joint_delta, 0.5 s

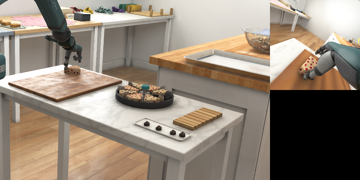R joints 1 63 76 -9 17, 802 9 62, 25 17 -95, 95 -26 20, 58, tips 15 -3 125, 15 96 126, 6 43 74. Torso joints 670. Base. Camera -882 -834 534, 91 28 -30, 32 -94 8

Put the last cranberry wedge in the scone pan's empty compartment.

R478494494501051501t500501500i500500500m500500501 B500500500
